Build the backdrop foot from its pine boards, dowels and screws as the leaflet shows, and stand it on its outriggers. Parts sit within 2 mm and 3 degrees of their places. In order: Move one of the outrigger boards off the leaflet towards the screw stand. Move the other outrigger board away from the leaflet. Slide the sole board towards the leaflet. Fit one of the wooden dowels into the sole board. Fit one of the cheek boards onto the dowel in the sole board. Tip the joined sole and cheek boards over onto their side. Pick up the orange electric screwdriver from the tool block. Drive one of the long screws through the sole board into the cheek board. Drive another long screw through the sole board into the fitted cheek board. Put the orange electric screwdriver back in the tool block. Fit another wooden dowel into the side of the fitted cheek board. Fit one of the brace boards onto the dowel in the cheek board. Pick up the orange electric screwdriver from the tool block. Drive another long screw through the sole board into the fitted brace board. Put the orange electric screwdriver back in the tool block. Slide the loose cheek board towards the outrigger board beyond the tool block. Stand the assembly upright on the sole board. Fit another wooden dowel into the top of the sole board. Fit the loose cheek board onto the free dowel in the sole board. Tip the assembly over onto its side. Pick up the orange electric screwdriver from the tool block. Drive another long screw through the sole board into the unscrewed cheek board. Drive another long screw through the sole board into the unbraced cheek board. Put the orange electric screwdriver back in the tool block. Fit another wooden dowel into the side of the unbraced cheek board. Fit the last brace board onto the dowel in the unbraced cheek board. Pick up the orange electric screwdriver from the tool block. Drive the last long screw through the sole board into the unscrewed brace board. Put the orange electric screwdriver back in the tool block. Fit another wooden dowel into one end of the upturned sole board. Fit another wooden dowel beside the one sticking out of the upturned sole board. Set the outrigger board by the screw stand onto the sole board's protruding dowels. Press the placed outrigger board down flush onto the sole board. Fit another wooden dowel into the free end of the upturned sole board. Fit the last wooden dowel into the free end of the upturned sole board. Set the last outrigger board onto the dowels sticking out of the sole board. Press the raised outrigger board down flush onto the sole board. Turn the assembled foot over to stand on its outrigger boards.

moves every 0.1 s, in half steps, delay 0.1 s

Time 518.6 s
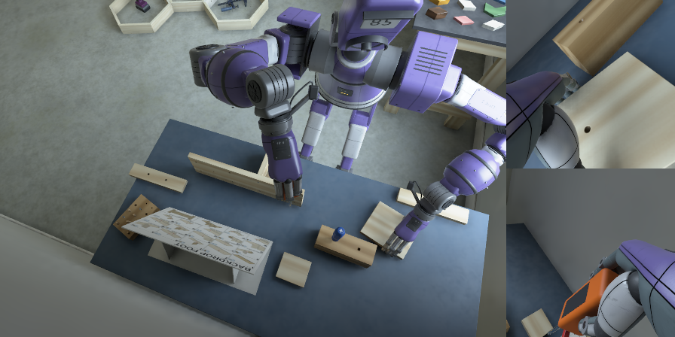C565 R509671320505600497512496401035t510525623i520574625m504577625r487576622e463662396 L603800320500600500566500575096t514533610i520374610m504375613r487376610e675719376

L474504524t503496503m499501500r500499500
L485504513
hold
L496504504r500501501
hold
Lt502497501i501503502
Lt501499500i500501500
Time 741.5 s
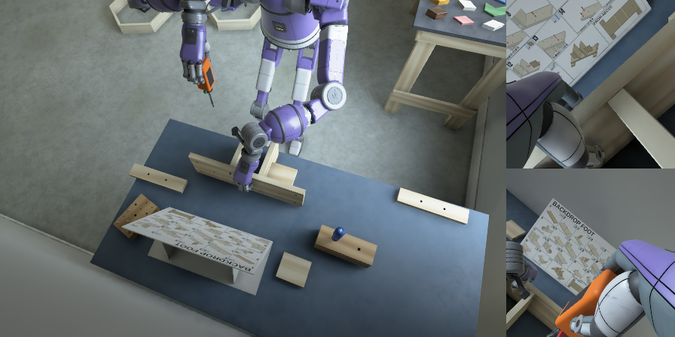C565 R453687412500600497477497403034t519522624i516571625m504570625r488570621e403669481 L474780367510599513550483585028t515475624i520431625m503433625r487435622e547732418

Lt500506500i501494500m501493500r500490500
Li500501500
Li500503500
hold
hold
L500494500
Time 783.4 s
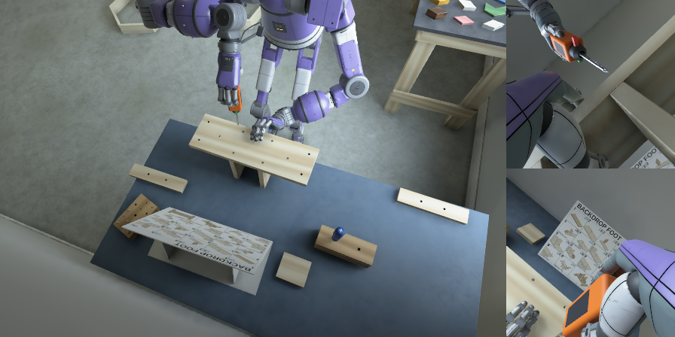C565 R474704404501600497479497402035t504518623i517566624m505570625r485569622e414674466 L486759397461499408520598491044t515483625i521424625m504424625r487423621e580761455

L524500563
L524502563
L519502548
L514500530
L505500515
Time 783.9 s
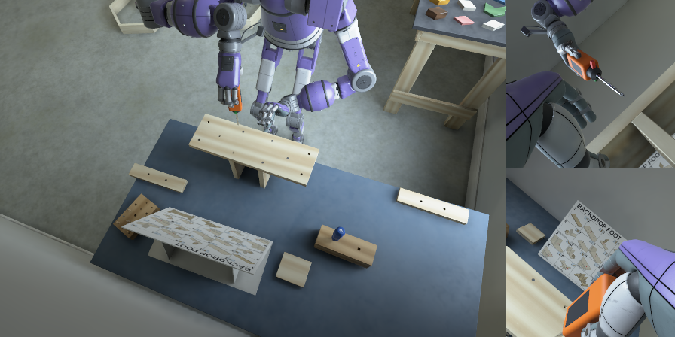C565 R474704404501600497479497402035t504518623i517566624m505570625r485569622e414674466 L492759411461499408520598491044t515483625i521424625m504424625r487423621e587761462

hold
hold
hold
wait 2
L514496502
L531490503
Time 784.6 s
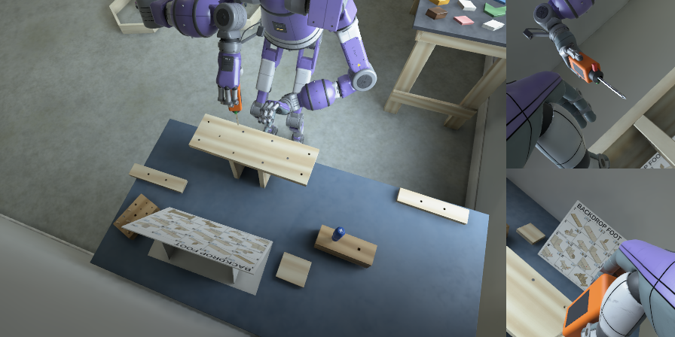C565 R474704404501600497479497402035t504518623i517566624m505570625r485569622e414674466 L493759411461499408520598491044t515483625i521424625m504424625r488423621e588760462

L554486505
L574480506
L587476506
L590476509
L593476509
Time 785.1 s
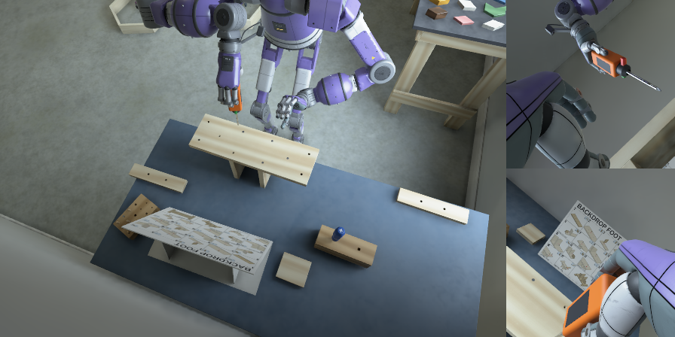C565 R474704404501600497479497402035t504518623i517566624m505570625r485569622e414674466 L511754413461499408520598491044t515483625i521424625m504424625r488423621e602751463

L591476508
L590476506
L590476506
L585476505
L581478507
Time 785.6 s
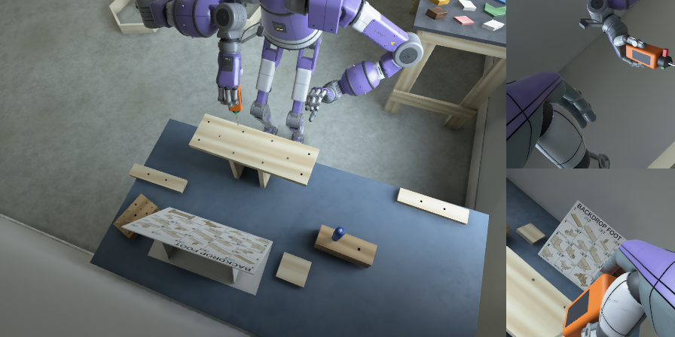C565 R474704404501600497479497402035t504518623i517566624m505570625r485569622e414674466 L538747415461500408520598491044t515483625i521424625m504424625r488423621e621724461

L561484505
L540490503
L518496500
hold
hold
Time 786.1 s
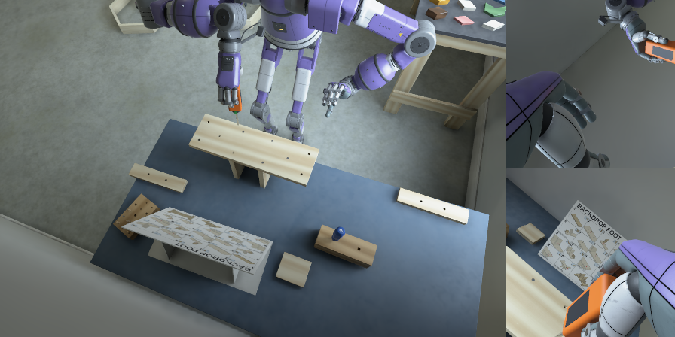C565 R474704404501600497479497402035t504518623i517566624m505570625r485569622e414674466 L548744415461499408520598491044t515483625i521424625m504424625r488423621e624715459

hold
hold
hold
L500502500
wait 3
R500486500
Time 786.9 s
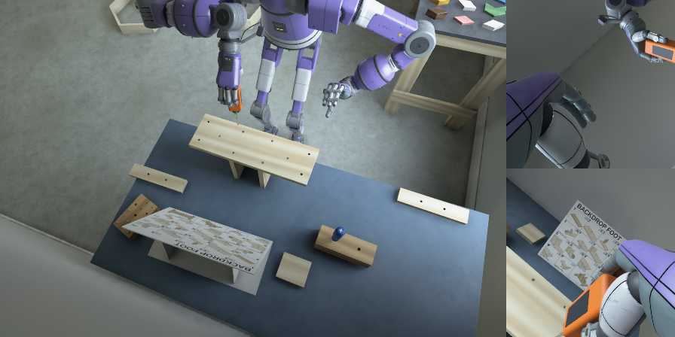C565 R474704404501600497479497402035t504518623i517566624m505570625r485569622e414674466 L548744415461499408520598491044t515483625i521424625m504424625r488423621e623715459

R500470500
R500448500
R500434500
R502442501
R502462501
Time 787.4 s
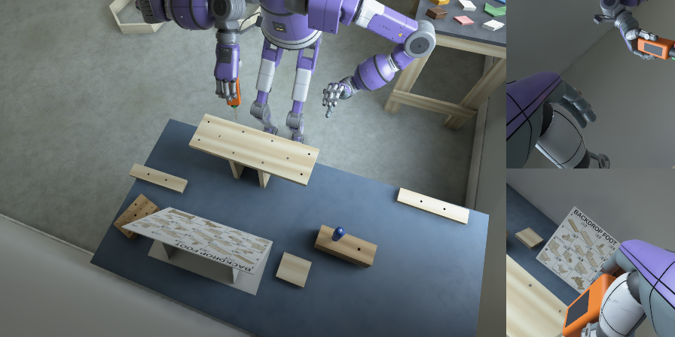C565 R474693404501600497479497402035t504518623i517566624m505570625r485569622e417668466 L548744415461499408520598491044t515483625i521424625m504424625r488423621e623715459

R500480500
hold
hold
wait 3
R498500499
hold
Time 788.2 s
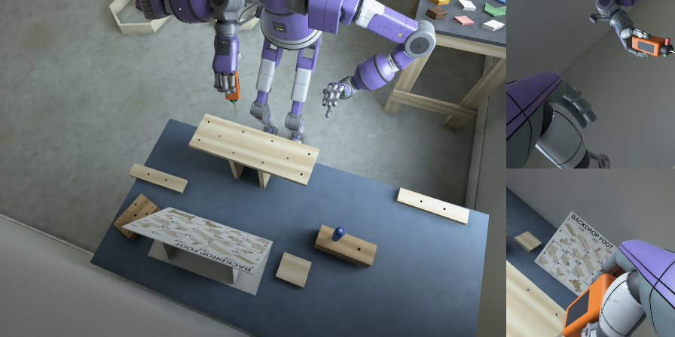C565 R474690404501600497479497402035t504518623i517566624m505570625r485569622e418667466 L548744415461499408520598491044t515483625i521424625m504424625r488423621e623715459

hold
hold
B501499501
B504495504
B508489509
B512483514
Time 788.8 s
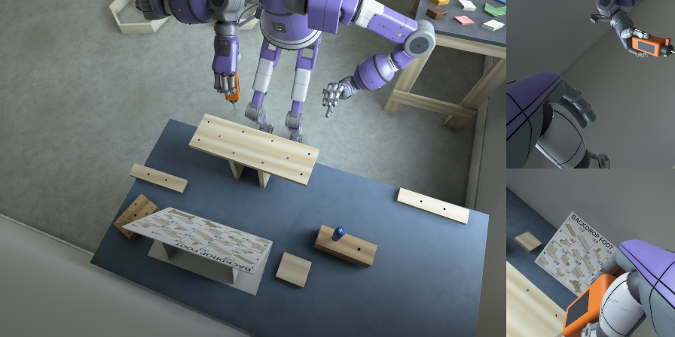C565 R474690403501600497480497402035t504518623i517566624m505570625r485569622e417667466 L548744415462499407520598491044t515483625i521424625m504424625r488423621e623715460

B515477518
B518473521
B520470524
B522468527
B523466528
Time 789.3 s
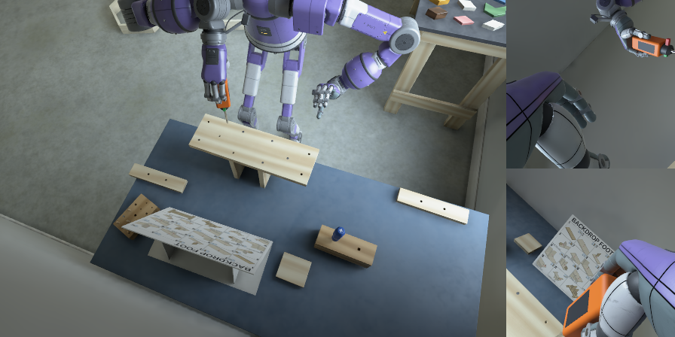C565 R466690396501600497487497401035t504518623i517566624m505570625r485569622e406667455 L539744414469499405521598492044t515483625i521424625m504424625r488423621e612715464

B524466528
B523467527
B522467527
B520470524
B518473522
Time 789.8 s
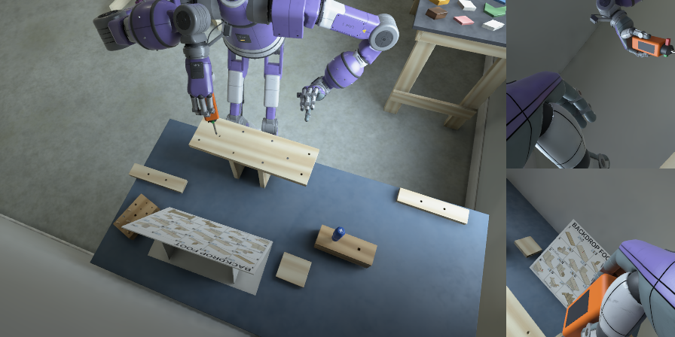C565 R458690386502600497498497400035t504518623i517566624m505570625r485569622e392667439 L528744412480499402521598495044t515483625i521424625m504424625r488423621e595715469

B515478518
B512484513
B508489509
B504494505
hold
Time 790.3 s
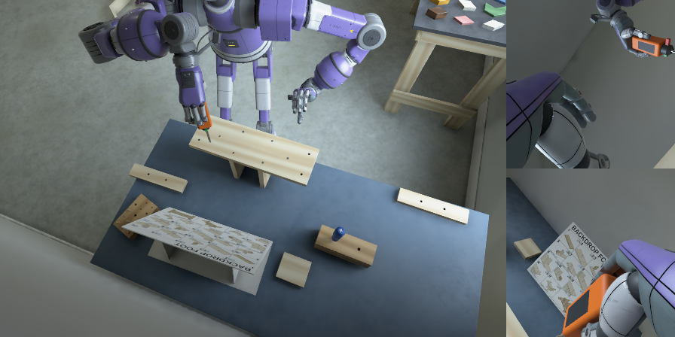C565 R454690380502600498503498400035t504518623i517566624m505570625r485569622e384667428 L522744410485499401522598496044t515483625i521424625m504424625r488423621e585715471

hold
hold
hold
hold
hold
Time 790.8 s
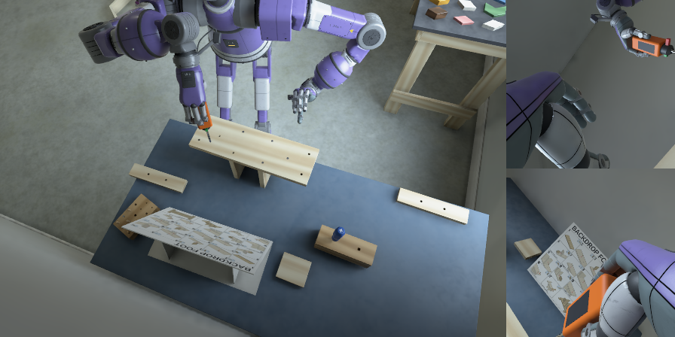C565 R454690381502600497503497400035t504518623i517566624m505570625r485569622e383667428 L522744410485499401522598496044t515483625i521424625m504424625r488423621e585715472

hold
R489504495
R472512488500502500500
R450522477500504500500
R433530471500506500500
R425536467502506499500
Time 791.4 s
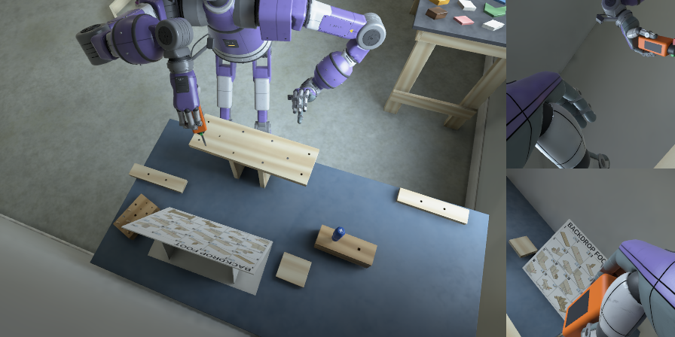C565 R446694377502600497501497400035t504518623i517566624m505570625r485569622e376672430 L522744410485499401522598496044t515483625i521424625m504424625r488423621e585715471

R422536465502506499500
R420536463500506500500e454530522
R419538464500506500500e456528524
R418540462500506500500e460528526
R419538464500506500500e464526525
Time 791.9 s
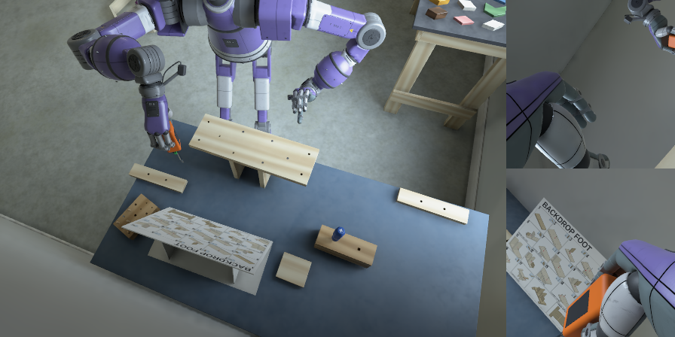C565 R424705367503600498496498400035t504518623i517566624m505570625r485569622e364681436 L522744410485499401522598496044t515483625i521424625m504424625r488423621e585715472

R419534464499506498500
R422538465500506500500
R420538463500506500500
R420538463500506500500
R422536465500506500500
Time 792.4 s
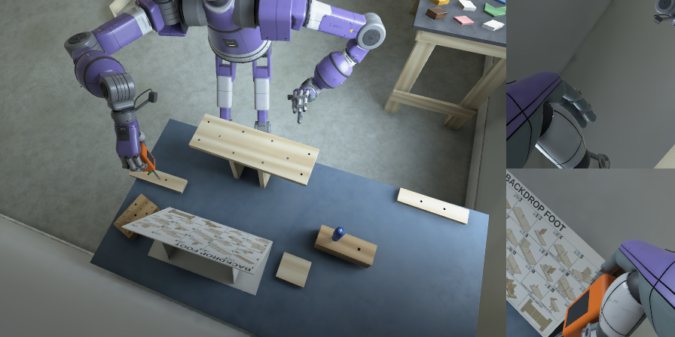C565 R401716357504600498490499401035t504518623i517566624m505570625r485569622e357688441 L522744410485499401522598496044t515483625i521424625m504424625r488423621e585715472

R420536466500508500500
R419538464499508498500e491514509
R420538463499506498500e497512502
R420536463500506500500e503516498
R422536465498506501500e508514490
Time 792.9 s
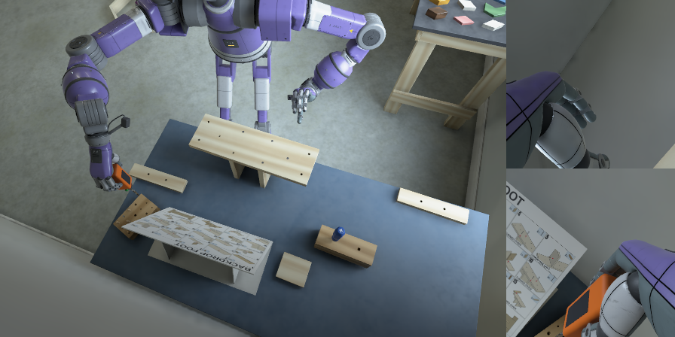C565 R381726348505600498484499401035t504518623i517566624m505570625r485569622e356692442 L522744410485499401522598496044t515483625i521424625m504424625r488423621e585715471

R425536467498506501500
R431538468500506500500
R446542475
R467544484
R485542493498502501500
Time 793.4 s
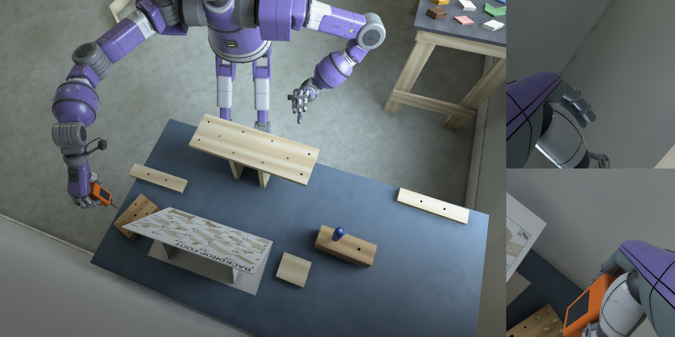C565 R361737339505600498480499402035t504518623i517566624m505570625r485569622e360697438 L522744410485499401522598496044t515483625i521424625m504424625r488423621e585715472

R498534497
R502520499
R503510500
hold
hold
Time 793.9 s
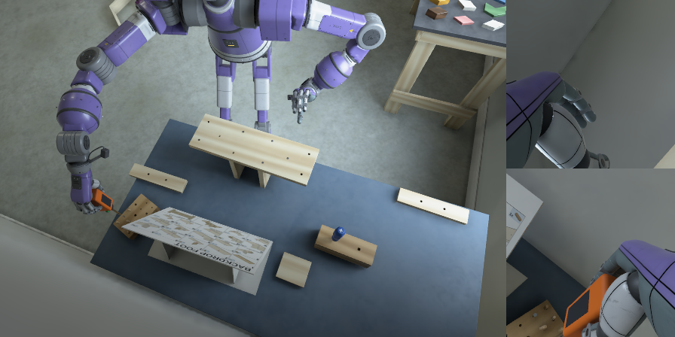C565 R360745338505600498479499402035t504518623i517566624m505570625r485569622e360701438 L522744410485499401522598496044t515483625i521424625m504424625r488423621e585715472

hold
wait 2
R498496501
hold
R501496502
hold
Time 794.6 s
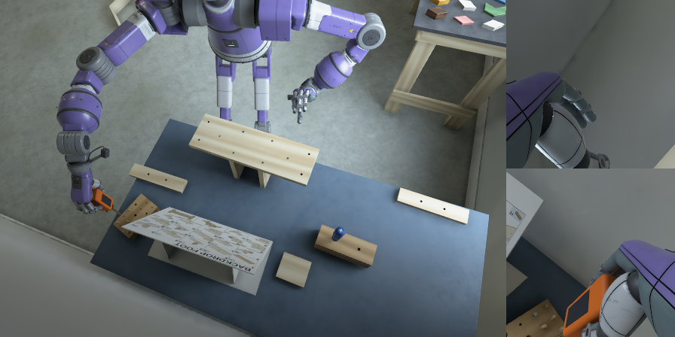C565 R359745338505600498479499402035t504518623i517566624m505570625r485569622e360701438 L522744410485499401522598496044t515483625i521424625m504424625r488423621e585715472

hold
R502498499
R503500498
R505500497
R506500498
hold
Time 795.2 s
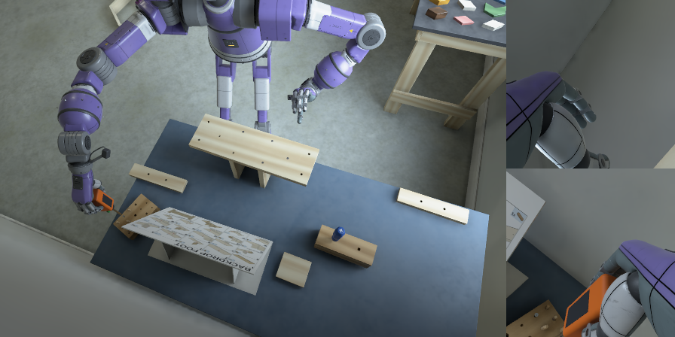C565 R360746338505600498479499402035t504518623i517566624m505570625r485569622e361701437 L522744410485499401522598496044t515483625i521424625m504424625r488423621e585715472

hold
hold
R500500500
R500502500
R501506502
R501508502
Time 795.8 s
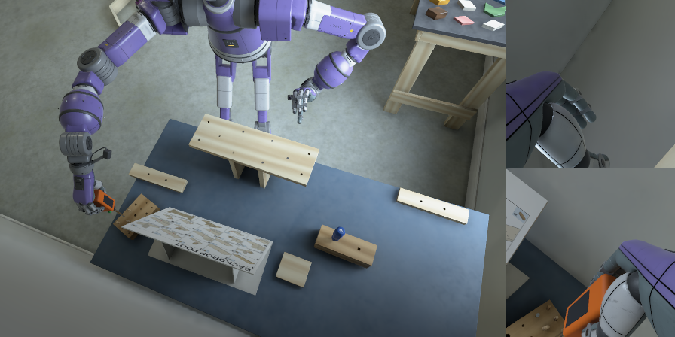C565 R361747338505600498479499402035t504518623i517566624m505570625r485569622e361701437 L522744410485499401522598496044t515483625i521424625m504424625r488423621e585715472

R498510501
R500510500
R501510502
hold
R498506501
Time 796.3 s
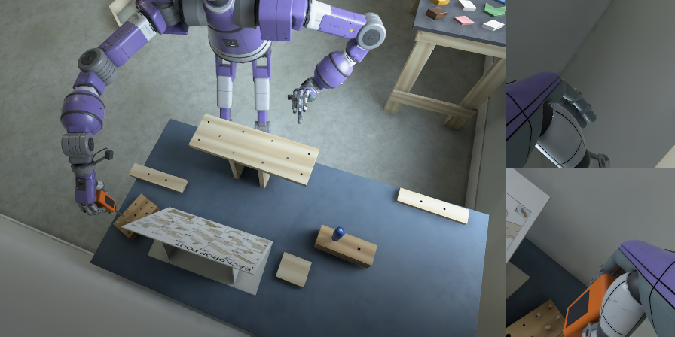C565 R361748338505600497479498402034t503518623i517566624m505570625r485569622e360702438 L522744410485499401522598496044t515483625i521424625m504424625r488423621e585715472

R498498501
R500482500
R500466500
R501456502
R501456502e499476498
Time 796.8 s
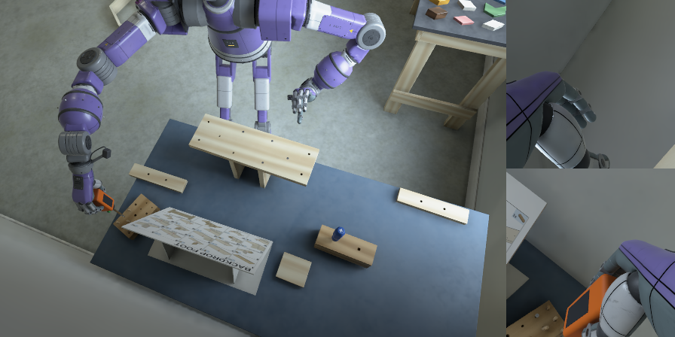C565 R361743338505600497479499402034t503518623i517566624m505570625r485569622e360700438 L522744410485499401522598496044t515483625i521424625m504424625r488423621e585715472

R500456500e500472497
R500456500
R500466500
R500476500
hold
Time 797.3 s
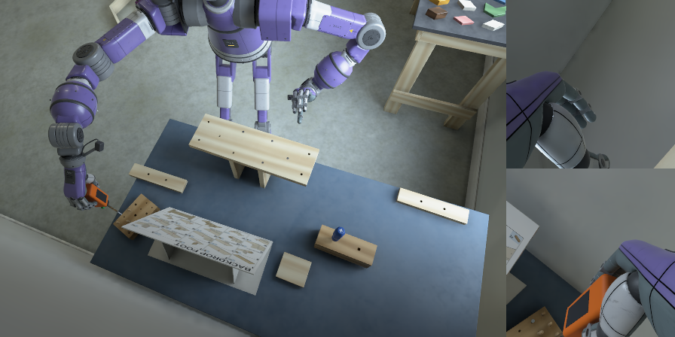C565 R361734338505600498479499402034t503518623i517566624m505570625r485569622e361695437 L522744410485499401522598496044t515483625i521424625m504424625r488423621e585715471

hold
R500498500
hold
R500496500
R500484500
R501468502
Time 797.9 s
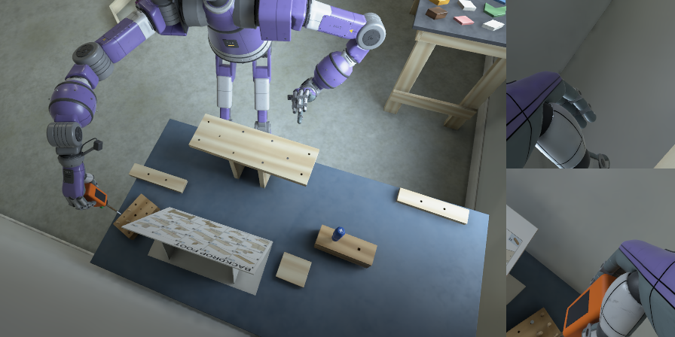C565 R360732338505600498479499402034t503518623i517566624m505570625r485569622e361694437 L522744410485499401522598496044t515483625i521424625m504424625r488423621e585715471

R501448502
R500436500
R502444499
R503462500
R500480500
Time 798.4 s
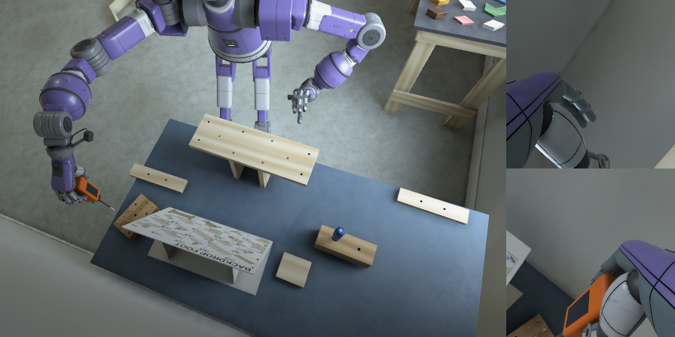C565 R361720338505600498479499402034t503518623i517566624m505570625r485569622e362689436 L522744410485499401522598496044t515483625i521424625m504424625r488423621e585715471

hold
hold
R501498502
hold
B496501500
B484505502
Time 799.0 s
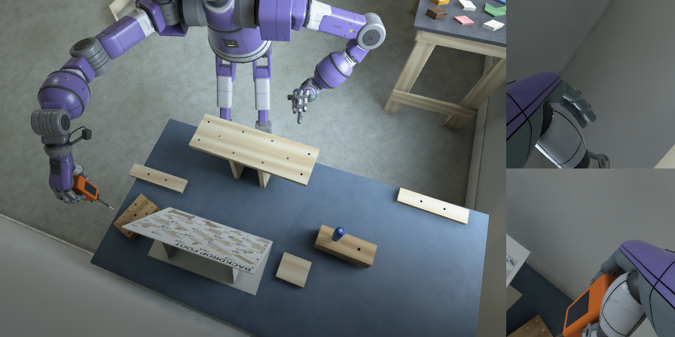C565 R361719338505600498479499402034t503518623i517566624m505570625r485569622e363688436 L522744410485499401522598496044t515483625i521424625m504424625r488423621e585715472

B470509503
B464510503
B468509503
B483505502
hold
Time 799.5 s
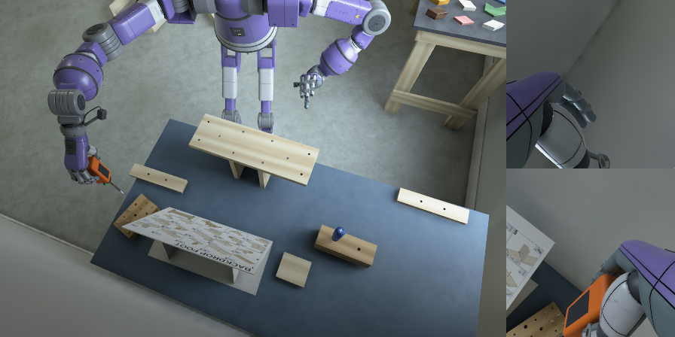C565 R370717353505600497480498402034t503518623i517566624m505570625r485569622e370688449 L530744427486499401521598496044t515483625i521424625m504424625r488423621e592715488

hold
hold
hold
hold
hold
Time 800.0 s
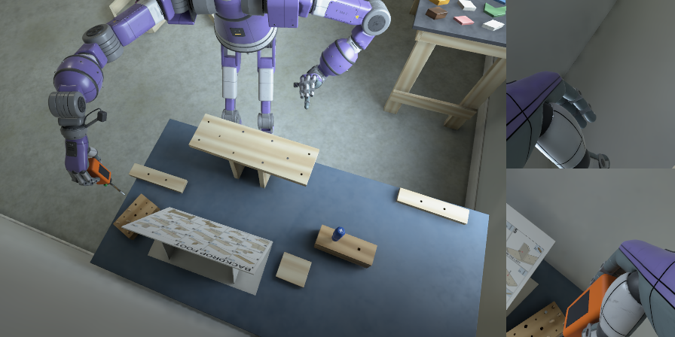C565 R369718351505600498480499402034t503518623i517566624m505570625r485569622e370688449 L530744425486499401522598496044t515483625i521424625m504424625r488423621e591715487

hold
hold
hold
L488508501500502500500
L474518501
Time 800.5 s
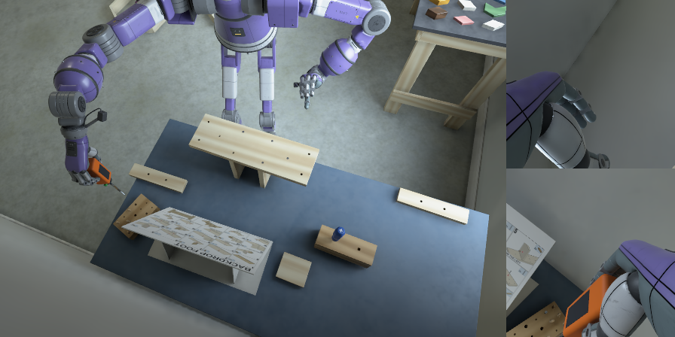C565 R369718351505600498480499402034t503518623i517566624m505570625r485569622e370688449 L529745425486499401522598496044t515483625i521424625m504424625r488423621e591716487

L453532503501506502500
L437542504501508502500
L427542506501508502500
L423532511500508500500
L425506518500508500500
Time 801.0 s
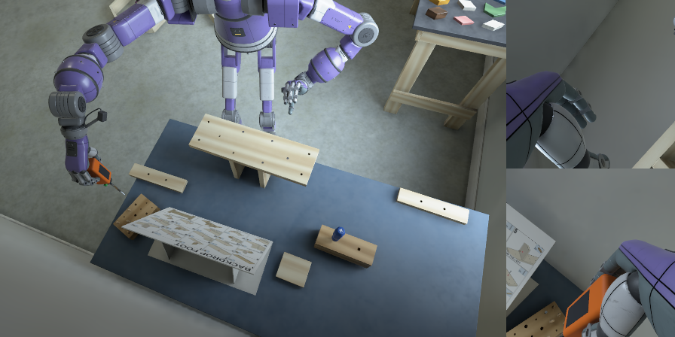C565 R369718351505600498480499402034t503518623i517566624m505570625r485569622e370688449 L513754426481499402520598495044t515483625i521424625m504424625r488423621e586731490

L426480524501508502500
L424462527501506502500
L428456525500506500500
L444468510500508500500
L467490484501510502500
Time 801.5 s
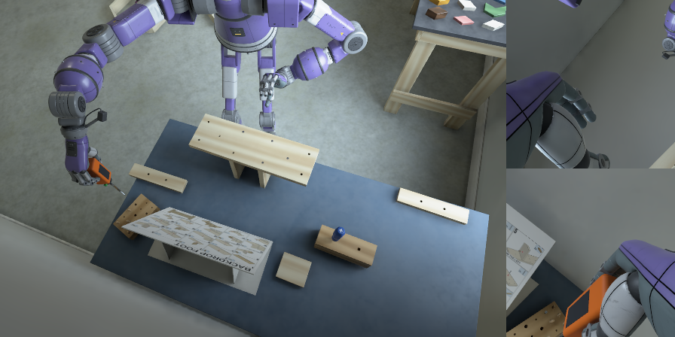C565 R369718351505600498480499402034t503518623i517566624m505570625r485569622e370688449 L492746432474499403519598494044t515483625i521424625m504424625r488423621e578744493

L490518454501512502500
L507538432501512502500
L515546422501512502500
L517544425501512502500
L514534442501510502500
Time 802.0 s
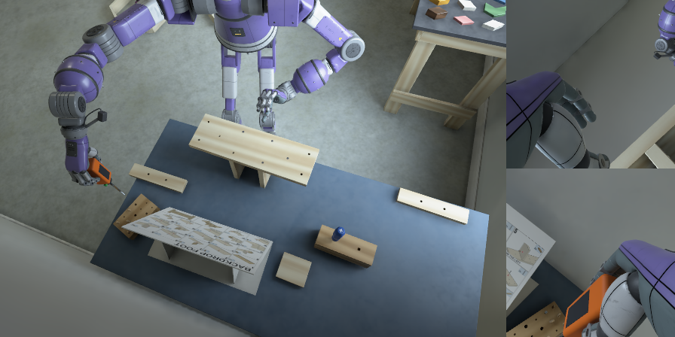C565 R369718351505600498480499402034t503518623i517566624m505570625r485569622e370688449 L492756415463499407517598493044t515483625i521424625m504424625r488423621e575746484

L508522466503506501500
L504512485
L502504496
L500500500500500500500
hold
L500500500
L497500492
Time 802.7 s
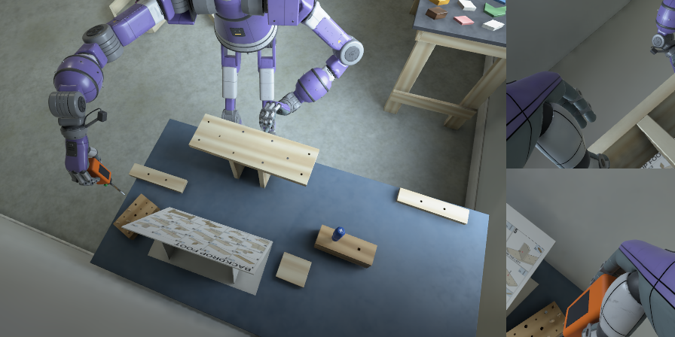C565 R369718351505600498480499402034t503518623i517566624m505570625r485569622e370688449 L493759410461500408516598493044t515483625i521424625m504424625r488423621e574746482

L493500483
L486500466
L480498453
L477500445
L478500447
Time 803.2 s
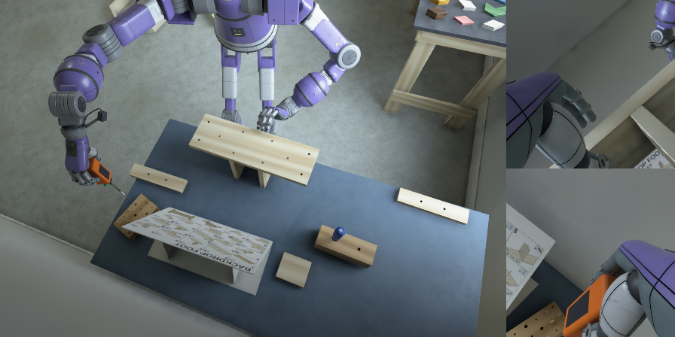C565 R369718351505600498480499402034t503518623i517566624m505570625r485569622e370688449 L489759402461500408516598493044t515483625i521424625m504424625r488423621e569750477

L480500453
L484500462
L490500475
L494500487
L497500495
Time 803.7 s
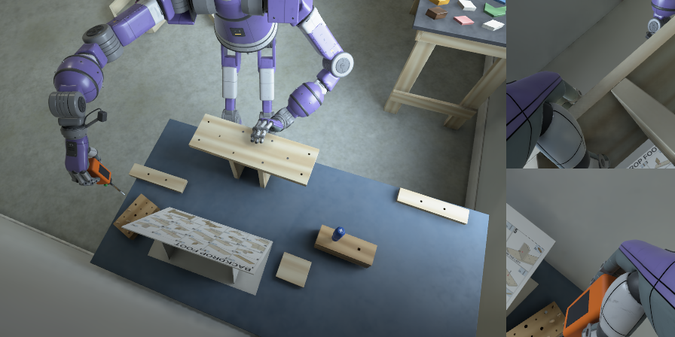C565 R369718351505600498480499402034t503518623i517566624m505570625r485569622e370688449 L485759391461500408516598493044t515483625i521424625m504424625r488423621e564752472

hold
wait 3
Lt500497500i500502500m500503500r500502500
Lt500495500i500505500m500505500r500505500
Lt500495500m500505500
Lt500495500i500505500m500505500r500504500
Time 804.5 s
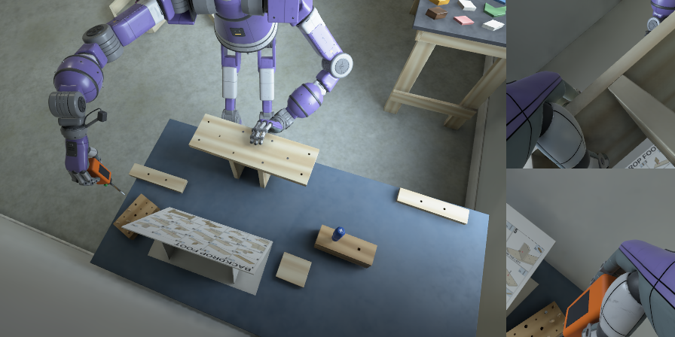C565 R369718351505600498480499402034t503518623i517566624m505570625r485569622e370688449 L484759391461500408516598493037t515480625i521427625m504427625r488426621e564752471

Lt500495500i500504500m500505500r500504500
Lt500495500i500504500m500505500r500504500
Lt500495500i500504500m500505500r500504500
Lt500495500i500504500m500505500r500504500
Lt500495500i500504500m500505500r500504500
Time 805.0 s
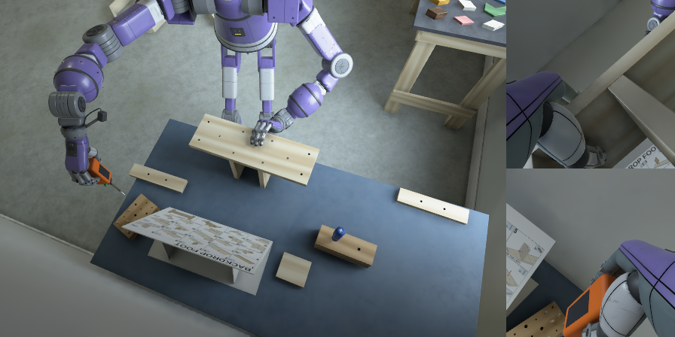C565 R369718351505600498480499402034t503518623i517566624m505570625r485569622e370688449 L484759391461500408516598493023t516473625i521433625m504435625r488432621e564752471

Lt499495500i500505500m500505500r500504500
Lt499495500i500505500m500505500r500504500
Lt500500499i501500500m500503500r500504500
Lt502479492i500511496m500506497r500506500
Lt505460480i499522491m501511494
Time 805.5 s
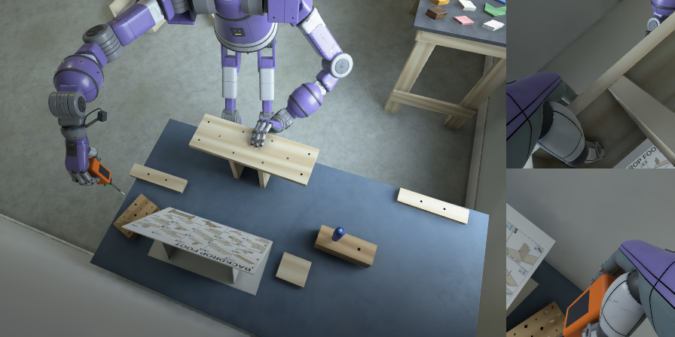C565 R369718351505600498480499402034t503518623i517566624m505570625r485569622e370688449 L484759391461500408516598493016t515470625i521437626m504440626r488438621e564752471

Lt508449467i498530485m501516491
Lt507451468r501507497
Li498531484m500517491r501508497
hold
hold
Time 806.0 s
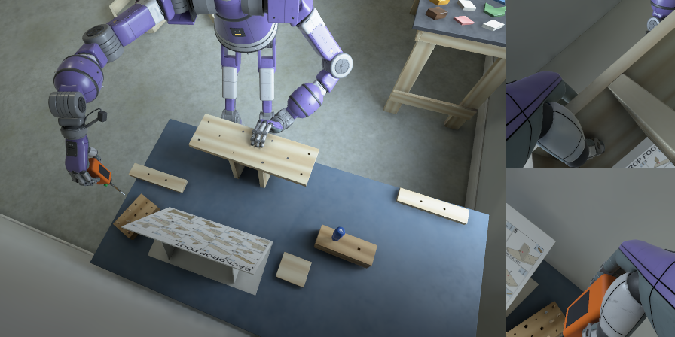C565 R369718351505600498480499402034t503518623i517566624m505570625r485569622e370688449 L484759391461500408516598493012t516466624i522438625m503440625r488443621e563753471

hold
hold
L501498502
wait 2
R511486505
R523474509
R541454513
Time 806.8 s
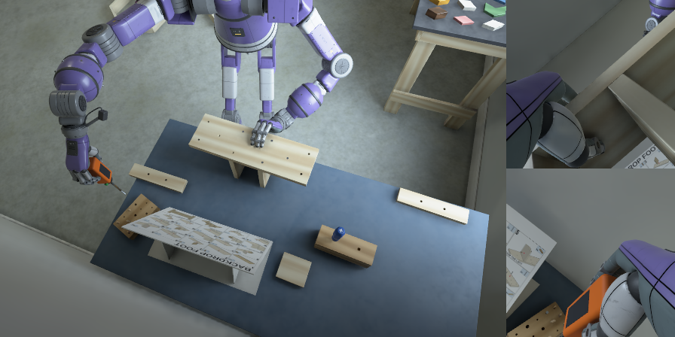C565 R371716352505600498480499402034t503518623i517566624m505570625r485569622e370687449 L484759391460500408516598493012t516466624i522438625m502441625r488443621e564752471

R556438518
R565428521
R569428523
R569428523
R570430520
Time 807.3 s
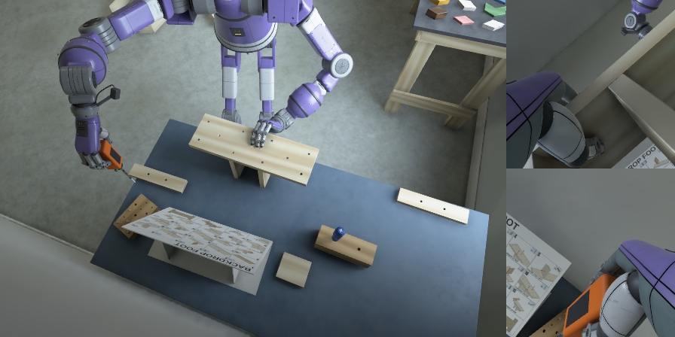C565 R387700357505600497480498402034t503518623i517566624m505570625r485569622e371681449 L484759391460500408516598493012t516466624i522438625m502441625r488443621e564752471

R572440521e523462494
R577454525e519468496 Lt505452469
R585470529e520478491
R592486529e521490488
R594496528e522488490
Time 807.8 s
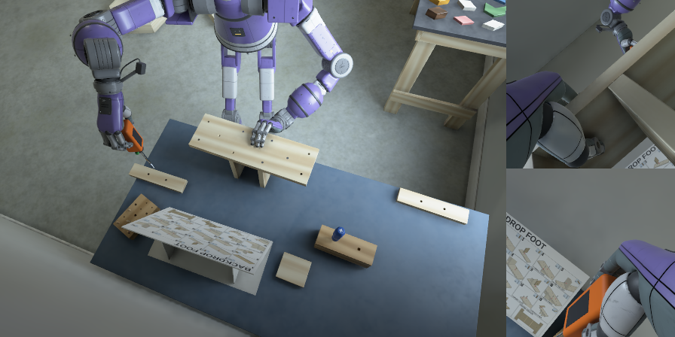C565 R410688364505600497480498402034t503518623i517566624m505570625r485569622e377673447 L484759391460500408516598493012t516466624i522438625m502441625r488443621e564752471

R595498529502500499500
R595496532
R594498531
R595500529
R594504528
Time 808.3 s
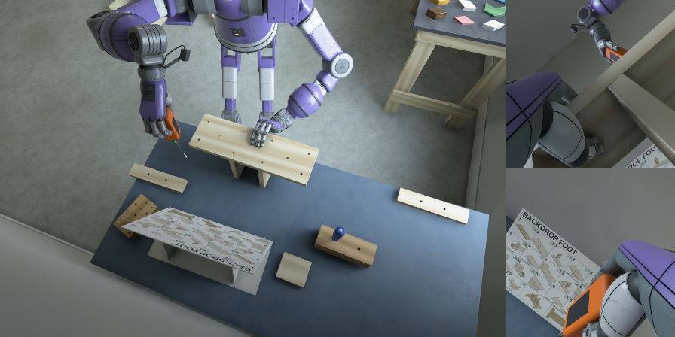C565 R434688371505600498479499402034t503518623i517566624m505570625r485569622e384671443 L484759391461500408516598493012t516466624i522438625m502441625r488443621e564753471

R590510528e544492482
R588518529e545492484
R588524530e549494483
R584528527
R565528521 Lt504452469m503517491r501507497
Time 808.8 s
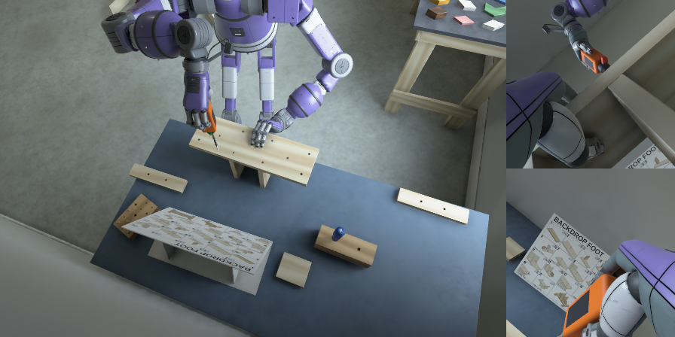C565 R459693379505600498480499402034t503518623i517566624m505570625r485569622e397669438 L484759391461500408516598493012t516466624i522438625m502441625r488443621e564752471

R546536514
R522532507
R507528503
R498518501
R498508501
